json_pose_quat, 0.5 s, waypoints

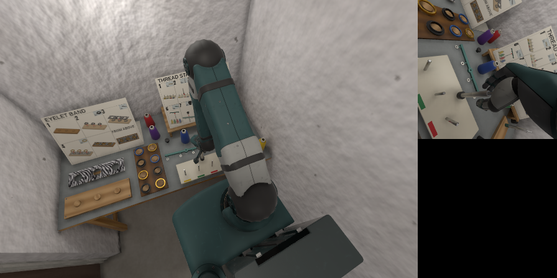R 436 -27 154, -5 -24 -97, 96 26 -12, 28, tips 15 25 125, 21 68 125, 4 69 125. Base. Camera 1 143 1021, 46 -23 -86, -44 -90 0
{"arm": {"position": [0.436, -0.027, 0.154], "rotation": [0.052, 0.599, 0.791, -0.113], "gripper": 0.028, "thumb": [0.015, 0.025, 0.125], "index": [0.021, 0.068, 0.125], "middle": [0.004, 0.069, 0.125]}, "base": [0.000, 0.000, 0.000]}

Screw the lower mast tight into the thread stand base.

{"arm": {"position": [0.435, -0.025, 0.154], "rotation": [0.133, 0.140, 0.936, -0.293], "thumb": [0.015, 0.024, 0.125]}}
